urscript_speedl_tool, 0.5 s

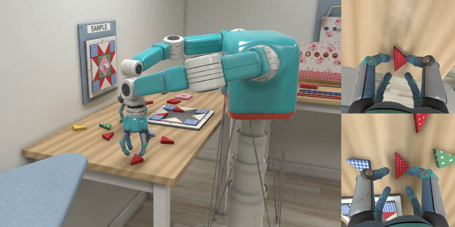R -151 487 1434, 1 100 0, -32 0 95, 54, tips 0 -34 123, 33 0 123, 0 33 123, -33 0 123. L -112 491 1119, -1 100 0, 78 1 62, 48, tips 0 31 123, 30 0 123, 0 -30 123, -30 0 123. Base. Camera 535, 0 31 95, 100 -1 0

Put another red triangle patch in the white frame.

speedl(in_tool([0.020, -0.022, 0.005, 0.00, 0.00, 0.00]), a=5) # right
rq_move(146) # right
set_thumb([0.000, 0.000, 0.000]) # right
set_index([0.000, 0.000, 0.000]) # right
set_middle([0.000, 0.000, 0.000]) # right
set_ring([0.000, 0.000, 0.000]) # right
speedl(in_tool([0.000, 0.000, 0.000, 0.00, 0.00, 0.00]), a=5) # left
rq_move(158) # left
set_thumb([0.000, 0.000, 0.000]) # left
set_index([0.000, 0.000, 0.000]) # left
set_middle([0.000, 0.000, 0.000]) # left
set_ring([0.000, 0.000, 0.000]) # left
set_base([0.000, 0.000, 0.000])
